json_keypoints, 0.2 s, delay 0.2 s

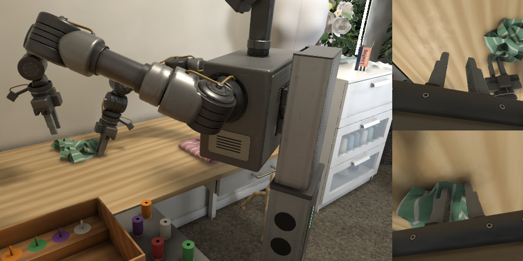R 639 51 796, 20 29 -94, -83 55 0, 24. L 615 260 973, -7 -16 -98, 60 -80 9, 30. Base. Camera -245 910 1392, 43 -82 -39, -88 -48 4
{"right": {"points": [615.7, 15.8, 908.4, 657.6, 38.8, 796.2, 621.3, 62.9, 796.0]}, "left": {"points": [623.4, 279.3, 1091.2, 629.9, 239.9, 975.3, 600.3, 279.4, 970.9]}, "base": [0.0, 0.0, 0.000]}

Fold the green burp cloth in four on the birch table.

{"right": {"points": [617.2, 14.6, 905.2, 656.1, 39.5, 793.0, 625.8, 59.6, 792.8]}, "left": {"points": [623.6, 279.3, 1091.3, 630.1, 239.9, 975.5, 600.4, 279.5, 971.0]}, "base": [0.1, 0.0, 0.000]}
